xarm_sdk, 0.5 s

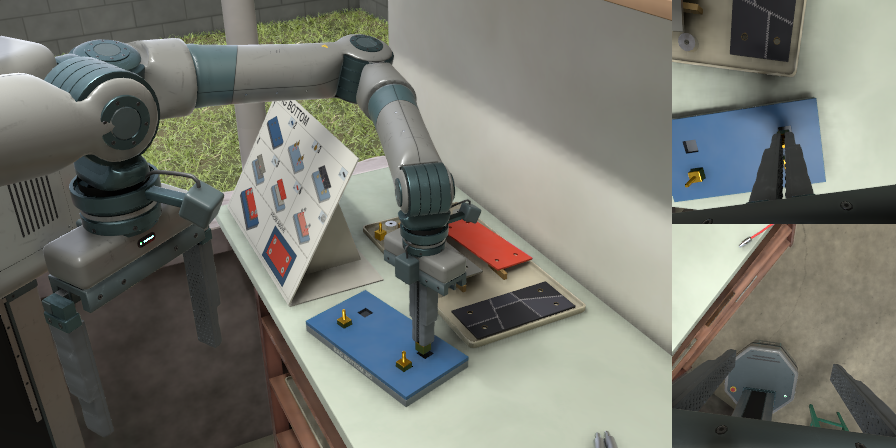R 512 -102 352, 0 0 -100, 0 -100 0, 128. L 521 395 60, 0 0 -100, 96 -30 0, 4. Camera 969 -434 809, -51 70 -50, 82 56 -5
right.set_servo_cartesian([512.2, -102.2, 352.1, 179.9, 0.1, -0.1])
right.set_gripper_position(850)
left.set_servo_cartesian([521.3, 395.4, 60.4, -179.8, -0.1, 72.8])
left.set_gripper_position(30)

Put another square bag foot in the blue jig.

right.set_servo_cartesian([512.3, -102.4, 352.1, 179.9, 0.1, -0.1])
left.set_servo_cartesian([524.9, 398.0, 47.9, -179.8, 0.0, 73.3])
left.set_gripper_position(0)
